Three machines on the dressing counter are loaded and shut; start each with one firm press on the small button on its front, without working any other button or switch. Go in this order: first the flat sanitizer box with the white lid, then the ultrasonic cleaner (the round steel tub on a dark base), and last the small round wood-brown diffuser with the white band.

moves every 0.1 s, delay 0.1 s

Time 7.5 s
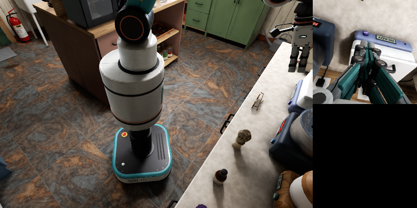C548 R633588378529593478561500579000e519462404

R501524499
R504536498501501502500
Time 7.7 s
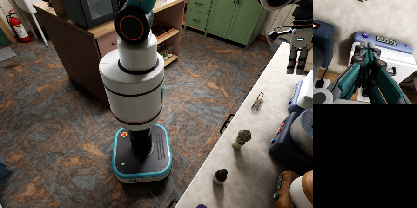C548 R633591378529593478561500580000e521463403

R504544498502502503500
R504546498502501502500
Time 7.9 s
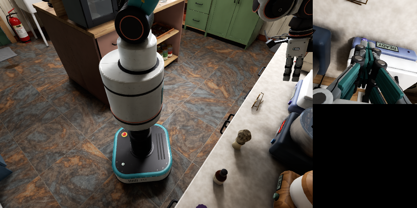C548 R634601378527594478562500579000e528466403

R503543499502501502500
R502533499
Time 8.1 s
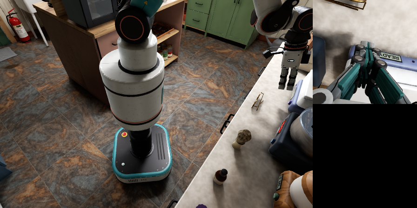C548 R635611377526594480562500578000e537471401

R502525498
R502517498
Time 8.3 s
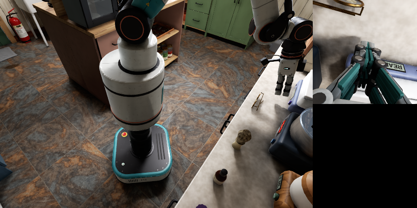C548 R636619377525595480563500578000e543476400

R503511497
R504505497
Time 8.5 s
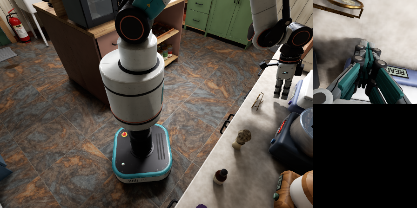C548 R636622377525595480563500578000e547479399

R505502496
R505500495
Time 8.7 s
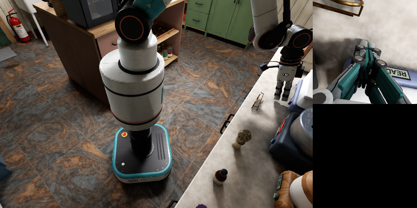C548 R637623376525595480563500578000e548480399

R504499495
R502498498
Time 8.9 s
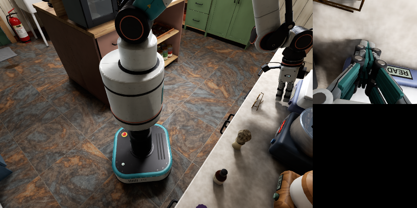C548 R639624375525595480563500578000e549481398

hold
hold
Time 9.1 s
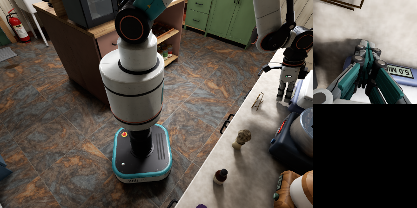C548 R639624374524595480563500578000e549481398

hold
R500499499
hold
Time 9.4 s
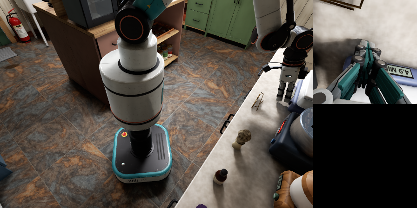C548 R639624374524595480563500578000e549481398

R500499499
hold
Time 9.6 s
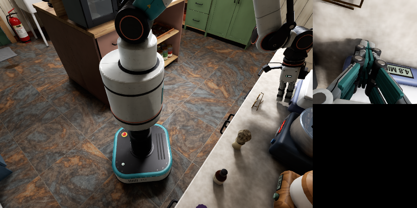C548 R640624374525595480563500578000e549481398

hold
hold
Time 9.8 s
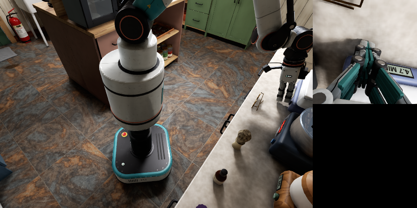C548 R640624374525595480563500578000e549481398

R494497504
R490495508
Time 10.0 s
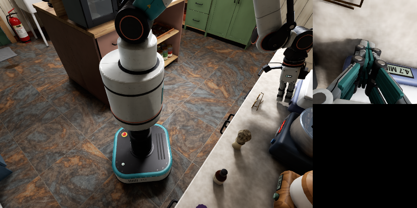C548 R640624374525595480563500578000e549481398

R489488508
R490480507
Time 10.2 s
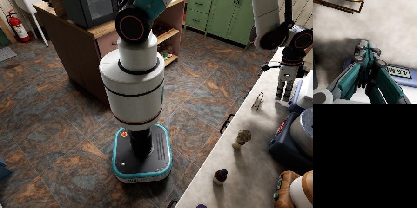C548 R638623375525595480563500578000e548480399

R492470505
R494462504
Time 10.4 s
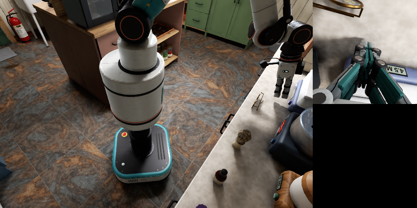C548 R636619377525595480563500578000e544477400

R495456504
R494452503
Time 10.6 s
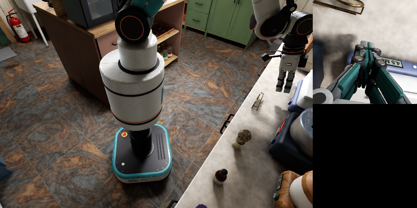C548 R635613378525595480563500578000e538472401

R488453495
R481458486500501499500
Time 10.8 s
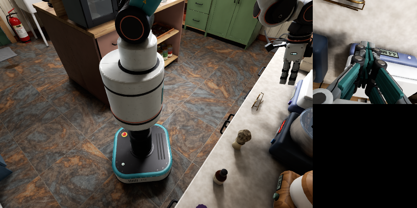C548 R633600379524595480563500578000e530467402

R474470475
R470483467499501499500
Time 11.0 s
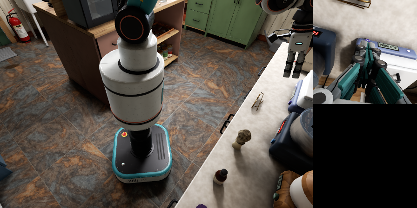C548 R629591376524595480563500578000e521463402

R468493462499501499500
R467499461
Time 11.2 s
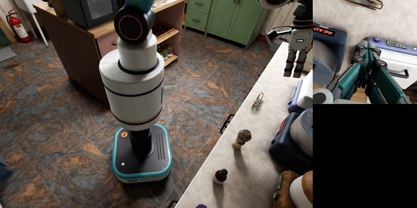C548 R623587369525595480564500577000e514461401

R468501461499501499500
R468501462499502499500
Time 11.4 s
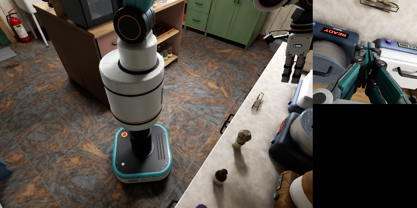C548 R616587360525595480564499577000e510459400

R467501462
R468501461499501500500
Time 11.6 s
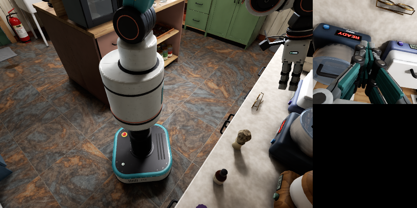C548 R609588352526594479565499576000e507459398

R470501463
R472501468
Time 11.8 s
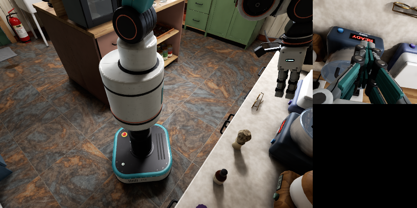C548 R604588345526594479565499576000e504458397

R478501476
R484500483
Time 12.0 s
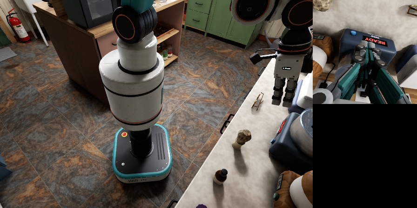C548 R598589337526594479565499576000e503458395

R492499491
hold
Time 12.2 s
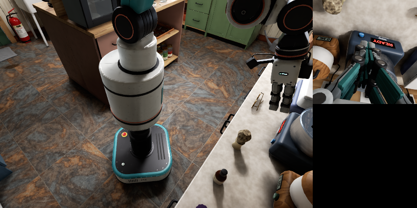C548 R593589332526594479565499576000e502458394

hold
hold
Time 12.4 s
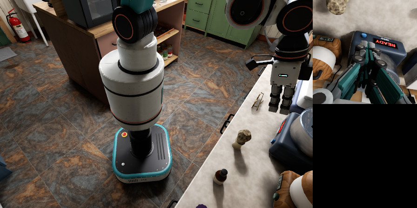C548 R592589330526594478565499576000e502458394

hold
hold
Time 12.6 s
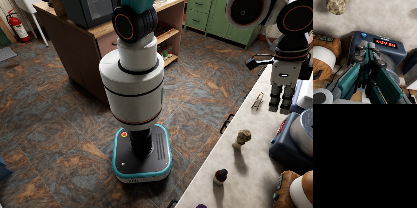C548 R592589330526594478565500576000e502458394

R498498501
hold
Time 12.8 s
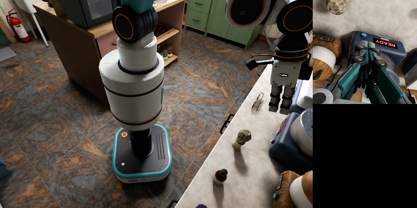C548 R592589330526594478565500576000e502458394

hold
hold
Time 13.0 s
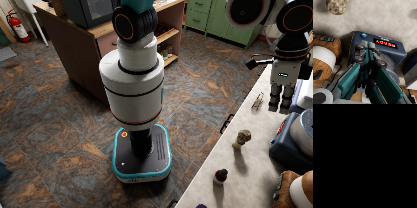C548 R592589330526594478565500576000e502458394

R499511500500501500500
R500524500500501501500
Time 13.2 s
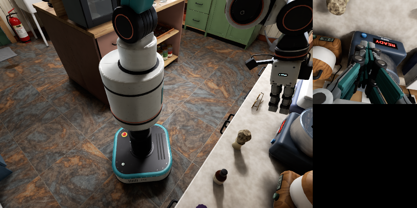C548 R592589330526594478565500576000e502458394

R501535499501501502500
R501541499502502502500
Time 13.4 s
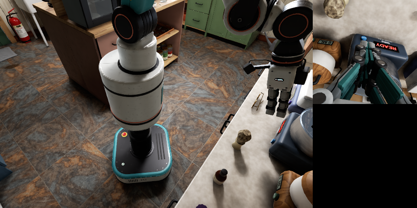C548 R592595330525594478566500575000e506459391

R501540499502502502500
R500536500502501502500
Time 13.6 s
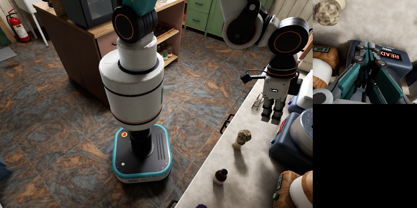C548 R593604330524595479567500574000e514463386

R500528500
R501519498
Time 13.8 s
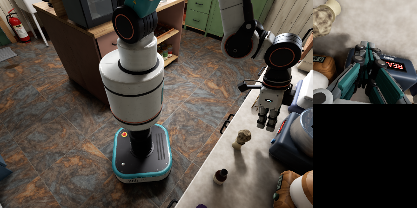C548 R593613330522595480568500574000e521467381

R501512498
R502508498
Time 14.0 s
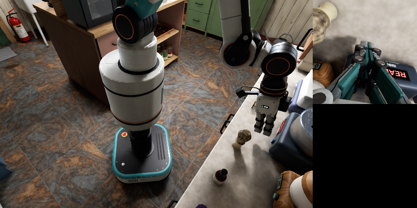C548 R594618329522595480568500574000e525470378

R503504497
R504501496
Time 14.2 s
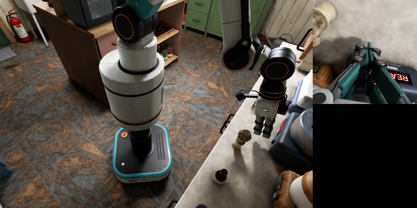C548 R594620328522596480568500574000e528471377

R504499496
R504498496
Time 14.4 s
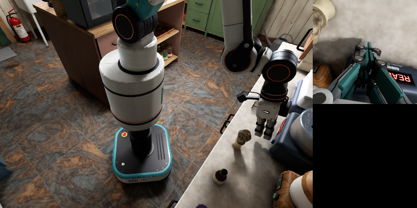C548 R595621327522596480568500574000e528472376

R502498498
hold
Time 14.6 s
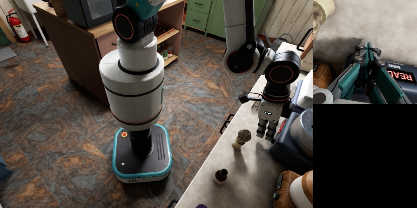C548 R597621326522596480568500574000e529473376

hold
R495497505
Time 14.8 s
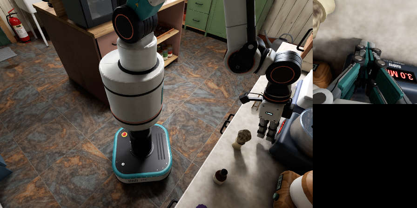C548 R597621326522596480568500574000e529473375

R490494509
R489488510
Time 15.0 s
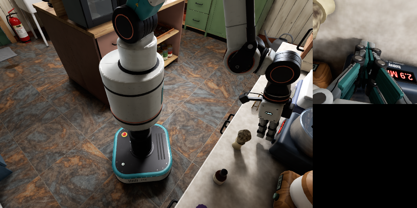C548 R596621327522596480568500574000e528472376

R491480508
R493470507
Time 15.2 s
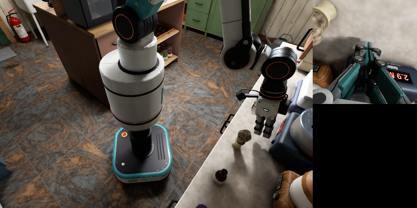C548 R594618329522596480568500574000e526470378

R494461505
R493455503
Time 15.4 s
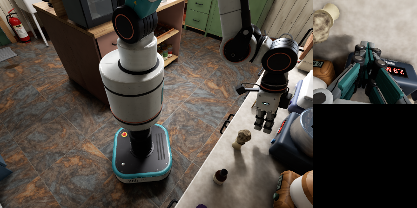C548 R592612330522596480568500574000e520466382

R491453498499498499500
R486460484499497498500
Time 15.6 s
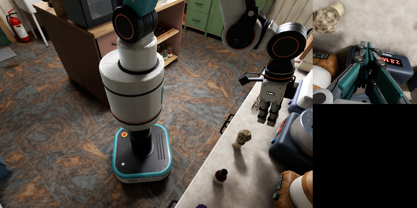C548 R591602331521596480568500574000e512462387

R483470469499497498500
R482483458498496498500
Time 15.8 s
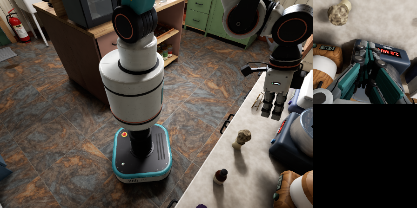C548 R588593328523595480566500575000e504459391

R482494453498496498500
R481500451498496498500
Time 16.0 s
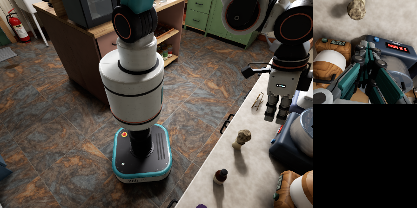C548 R585589319525595480564499577000e501458391

R481502452498496498500
R482502455498497498500
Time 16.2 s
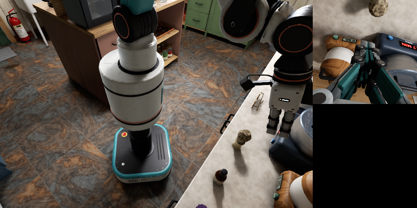C548 R581589308527594480561499579000e502459386

R484502460498498499500
R488501470
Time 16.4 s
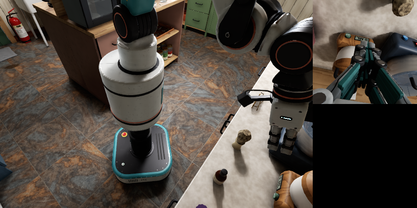C548 R577590297529594480559499581000e502461381

R491500479
R495499490
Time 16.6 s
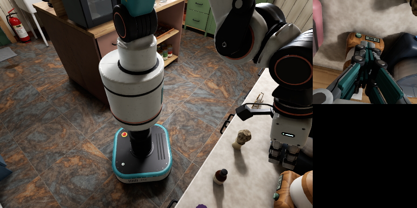C548 R575591290529593480558499581000e503462377

hold
R499498501
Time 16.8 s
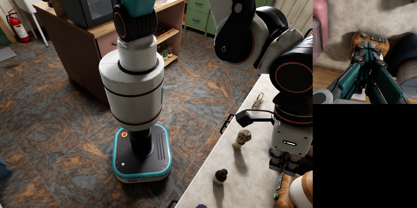C548 R574591287529593480558499581000e503463376

hold
R499500500
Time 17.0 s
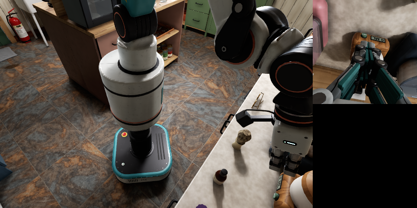C548 R574591287529593479558500581000e503463376

R499510500
R500522500
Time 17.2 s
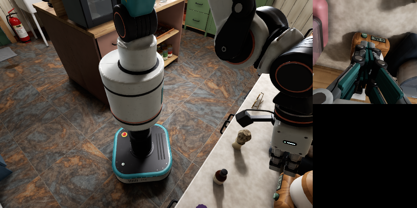C548 R574591287529593479558500581000e503463376

R501534500501500502500
R501541500502500503500
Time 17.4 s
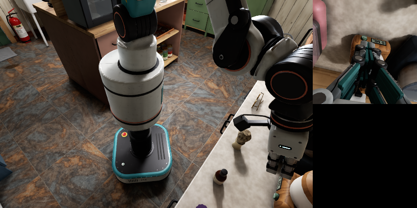C548 R574595287529593479558500581000e505464372

R501540499502500502500
R501535500502500502500
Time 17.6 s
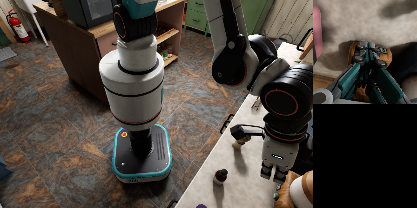C548 R574606286527594480558500581000e510469366

R501527500
R501519499
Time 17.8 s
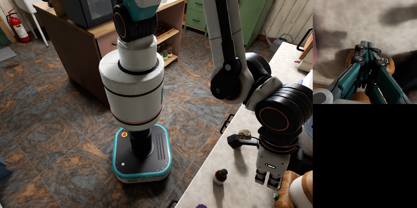C548 R575615286526595482558500581000e514473360

R502513499
R503508498
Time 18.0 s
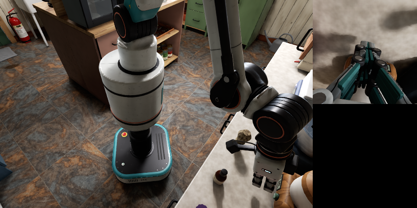C548 R575620286526595482558500581000e517476357

R504503497
R505501497
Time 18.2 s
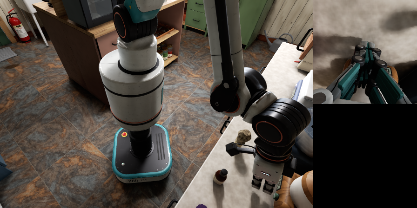C548 R576622285525595482558500581000e518478355

R505499497
R504498497
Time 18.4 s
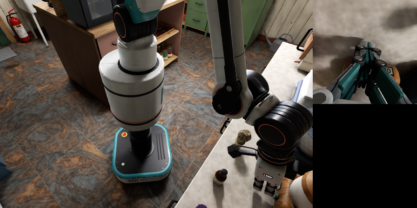C548 R577623284525595482558500581000e519479355

R502498498
hold
